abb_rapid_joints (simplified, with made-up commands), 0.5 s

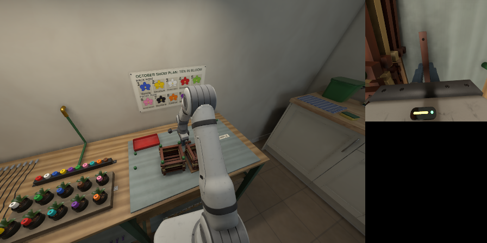R joints 0 41 101 0 38 -98, 608 -4 40, 0 0 -100, 99 14 0, 15. Torso joints 502. Camera 9 131 726, 77 -17 -62, -22 -98 0
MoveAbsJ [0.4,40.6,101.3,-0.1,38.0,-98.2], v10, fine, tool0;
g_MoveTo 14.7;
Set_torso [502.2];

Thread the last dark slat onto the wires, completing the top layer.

MoveAbsJ [2.5,28.6,101.1,-0.1,50.3,-100.4], v300, fine, tool0;
g_MoveTo 0.7;
